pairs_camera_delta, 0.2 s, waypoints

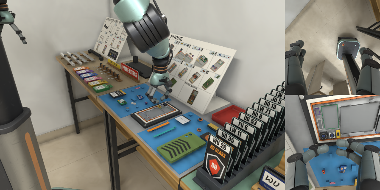R 76 29 966, 0 88 47, -87 23 -44, 14, tips 0 -17 130, 12 15 131, -12 15 131. L -685 -281 1098, 0 89 46, 99 5 -11, 126, tips 0 75 145, 12 -74 147, -12 -74 147. Base. Camera 1283, 0 -89 -46

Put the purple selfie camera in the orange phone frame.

R: position x=-38 y=-8 z=+13 rotation rx=-0.5 ry=+4.4 rz=+2.3 grip=-1 index index_x=+0 index_y=+1 index_z=+0 middle middle_x=+0 middle_y=+0 middle_z=+0 | L: position x=+0 y=+0 z=+0 rotation rx=+0.0 ry=+0.1 rz=-0.1 | base forward=+0 left=+0 turn_left=+0.0
